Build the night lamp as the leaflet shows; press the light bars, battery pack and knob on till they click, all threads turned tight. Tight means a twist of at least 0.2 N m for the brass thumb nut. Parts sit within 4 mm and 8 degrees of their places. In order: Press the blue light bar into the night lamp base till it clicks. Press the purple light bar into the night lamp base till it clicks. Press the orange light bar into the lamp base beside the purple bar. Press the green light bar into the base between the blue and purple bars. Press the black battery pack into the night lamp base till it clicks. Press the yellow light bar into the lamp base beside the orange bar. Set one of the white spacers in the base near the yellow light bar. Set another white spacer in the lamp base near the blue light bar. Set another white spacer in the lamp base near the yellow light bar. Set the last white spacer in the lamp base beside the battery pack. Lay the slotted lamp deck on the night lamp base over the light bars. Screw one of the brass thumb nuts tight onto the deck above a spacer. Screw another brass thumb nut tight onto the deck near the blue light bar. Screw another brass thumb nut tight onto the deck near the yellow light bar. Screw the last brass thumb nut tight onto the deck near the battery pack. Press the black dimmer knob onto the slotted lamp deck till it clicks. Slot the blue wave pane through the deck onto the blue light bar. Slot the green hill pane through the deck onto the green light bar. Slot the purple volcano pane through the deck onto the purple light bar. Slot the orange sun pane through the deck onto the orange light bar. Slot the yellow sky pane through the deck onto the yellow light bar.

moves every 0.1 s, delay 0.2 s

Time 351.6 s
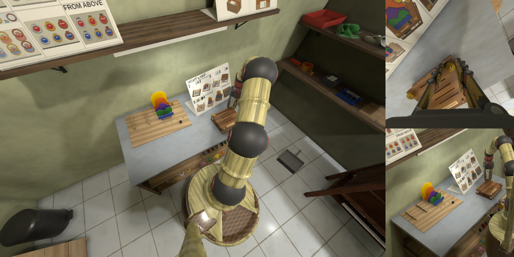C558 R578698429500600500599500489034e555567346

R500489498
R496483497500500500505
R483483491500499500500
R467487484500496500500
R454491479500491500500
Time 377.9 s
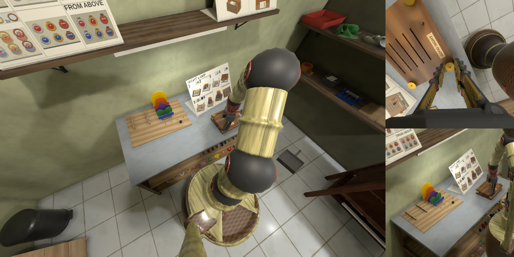C558 R558697379500600500484500401024e544545316

R499498501501560500500
R500499501501561501500
R500499501501561501500
R500498501501560500500
R500498501501560500500
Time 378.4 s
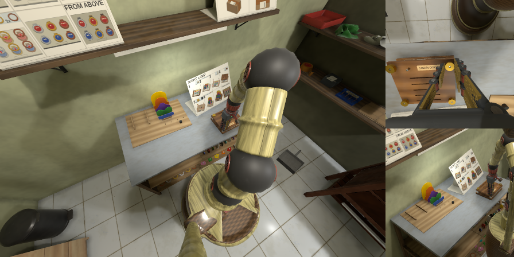C558 R558697379500600500404500473024e545545317

R500498501501561500500
R500498501501561500500
R500498501501560500500
R500498501501560500500
R501498501501561500500
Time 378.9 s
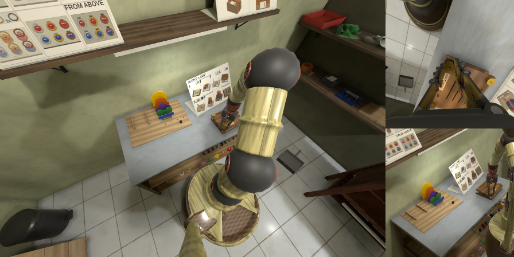C558 R558697379500600499426501567024e544545316

R501498500501561500500
R501498500501560500500
R501498500501560500500
R501498500501561500500
R501498500501557500500
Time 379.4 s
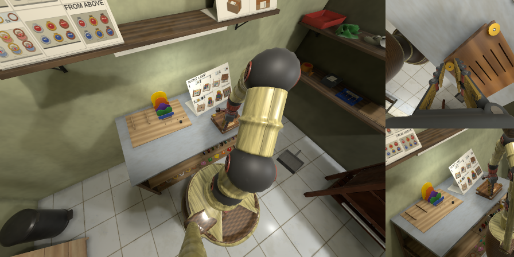C558 R558697379500600499538501592024e545545316

R500498500500535499500
R500498500500513499500
hold
hold
R501498500501500500510
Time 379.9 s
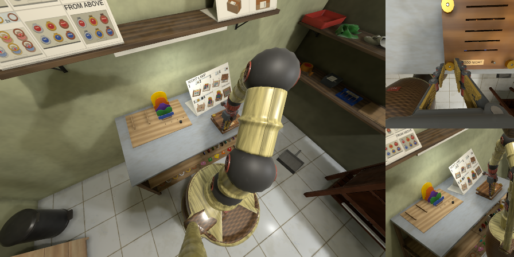C558 R558697379500600499587500550024e545545316

R501498500501500500508
hold
hold
hold
hold
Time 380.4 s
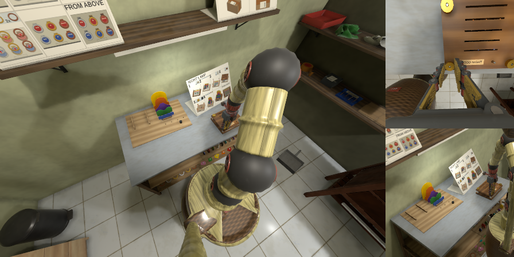C558 R558697379500600500587500550026e545545316

R499499498500496500500
R499499498500475500500
R499498498500453500500
R500498499500443499500
R500498499500441499500
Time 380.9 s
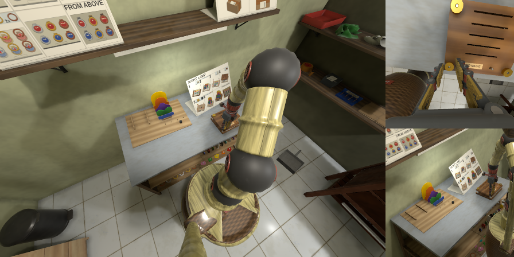C558 R558697379500600500571500570033e545545316

R499498499500440500500
R500498499500440500500
R500499498500441500500
R500499498500441500500
R500499499500440500500
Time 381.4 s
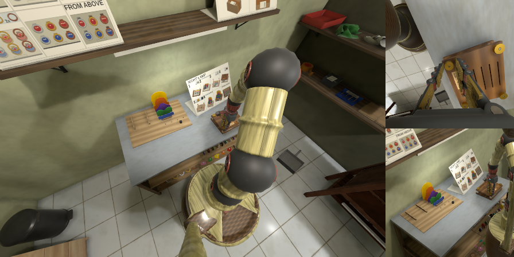C558 R558697379500600500468500595033e544545316

R500498499500440499500
R499498499500441499500
R499498499500441500500
R500498499500440500500
R500498499500440500500
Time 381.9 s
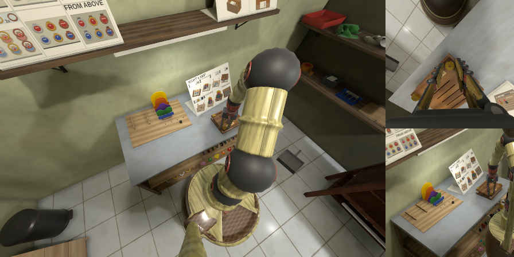C558 R558697379500600500400500501033e545545316

R500499498500440500500
R500499498500441499500
R500498499501441499500
R499498499501440500500
R499498499500440500500
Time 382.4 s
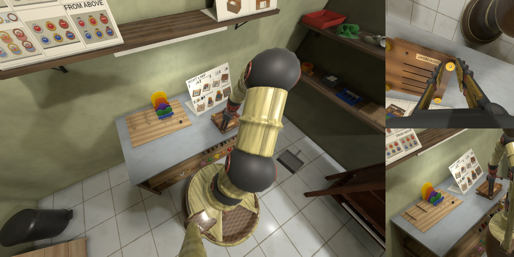C558 R558697379500600500446500416033e544545316

R500499499500441499500
R500498499500441499500
R499498498500444500489
R499498499500465500500
R500499499500488500500
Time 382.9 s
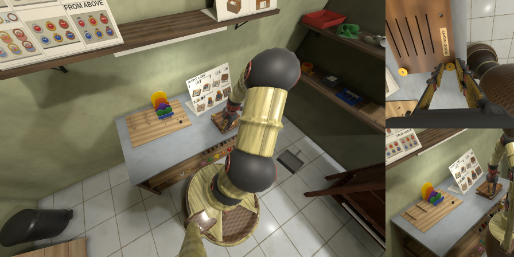C558 R558697379500600500560500420033e544545316

hold
hold
hold
R499498499501504500500
R499498499501525500500
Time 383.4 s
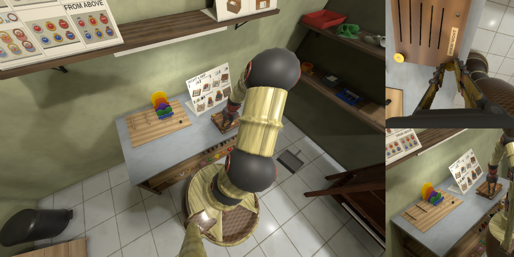C558 R558697379500600500568500427025e544545316

R499498499500548500500
R499498499500558501500
R499498500500560501500
R500498500500560500500
R500498500500560500500
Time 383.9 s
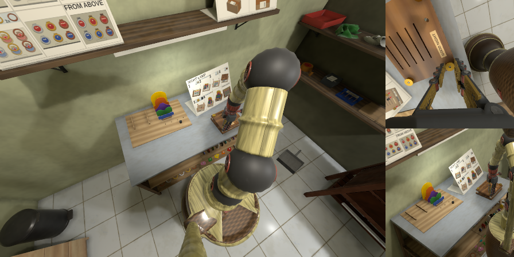C558 R558697379500600500505500400024e544545316

R499498500501560500500
R499498500501560500500
R499498500501560501500
R500498500501560501500
R500498500501560501500
